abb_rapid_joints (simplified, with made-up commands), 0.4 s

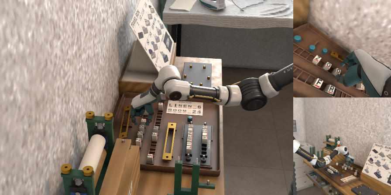R joints 36 28 70 10 -72 22, 584 -501 919, -1 1 -100, 85 -52 -1, 15, tips 15 26 124, 15 69 126, 6 43 74, -10 40 66, -22 39 60. Torso joints 374. Base. Camera 1086 721 1874, -33 -77 -54, -92 40 -1
MoveAbsJ [36.4,27.9,69.5,10.4,-72.5,21.7], v10, fine, tool0;
g_MoveTo 15.4;
Set_thumb [14.9,25.6,124.0];
Set_index [15.0,68.7,125.6];
Set_middle [6.2,43.3,73.8];
Set_ring [-9.8,40.3,66.1];
Set_little [-21.6,38.9,59.6];
Set_torso [374.1];
Set_base [0.0,0.0,0.0];

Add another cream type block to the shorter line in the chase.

MoveAbsJ [36.2,27.8,69.5,10.1,-72.0,21.8], v10, fine, tool0;
g_MoveTo 14.8;
Set_thumb [14.9,25.2,124.0];
Set_index [14.5,68.6,125.5];
Set_middle [6.1,43.6,74.0];
Set_ring [-9.8,40.4,65.8];
Set_little [-21.4,38.9,59.7];
Set_base [0.0,0.1,0.0];
